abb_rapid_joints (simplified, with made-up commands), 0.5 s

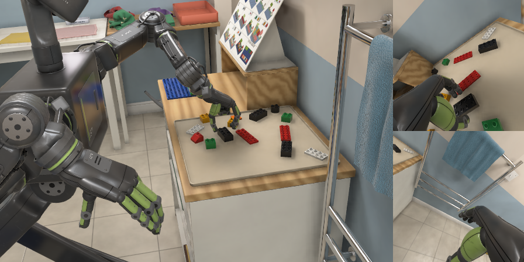R joints 117 115 -68 129 -79 97 -164, 241 -441 242, 0 0 -100, 100 0 0, 96, tips 15 -12 123, 21 106 124, 4 106 125, -13 107 122, -28 104 102. L joints 108 57 -120 128 51 -75 98, 445 243 45, -1 1 -100, -95 -32 1, 46, tips 15 -16 124, 24 -77 125, 6 -77 125, -10 -40 66, -21 -39 59. Torso joints 303. Base. Camera 391 -976 679, -3 88 -47, 100 0 -6
T_ROB_R: MoveAbsJ [117.1,114.6,-68.3,129.0,-78.8,97.2,-164.2], v10, fine, tool0;
T_ROB_R: g_MoveTo 96.0;
T_ROB_R: Set_thumb [15.0,-12.0,123.1];
T_ROB_R: Set_index [21.1,105.7,124.2];
T_ROB_R: Set_middle [4.0,106.3,125.3];
T_ROB_R: Set_ring [-12.5,106.7,121.6];
T_ROB_R: Set_little [-28.1,104.4,102.2];
T_ROB_L: MoveAbsJ [108.0,56.9,-119.7,127.6,51.0,-74.9,98.1], v10, fine, tool0;
T_ROB_L: g_MoveTo 46.1;
T_ROB_L: Set_thumb [15.1,-16.3,124.2];
T_ROB_L: Set_index [23.7,-77.4,125.5];
T_ROB_L: Set_middle [6.3,-77.5,124.9];
T_ROB_L: Set_ring [-9.8,-39.9,66.0];
T_ROB_L: Set_little [-21.1,-38.6,59.3];
Set_torso [302.6];
Set_base [0.0,0.0,0.0];

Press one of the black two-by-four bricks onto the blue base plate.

T_ROB_L: MoveAbsJ [105.6,56.4,-120.2,126.5,48.5,-73.8,99.1], v20, fine, tool0;
T_ROB_L: g_MoveTo 34.3;
T_ROB_L: Set_thumb [15.2,-22.5,124.2];
T_ROB_L: Set_index [23.7,-69.8,125.5];
T_ROB_L: Set_middle [6.3,-71.4,124.9];
T_ROB_L: Set_little [-20.9,-38.7,59.3];
Set_base [0.1,-0.1,0.0];
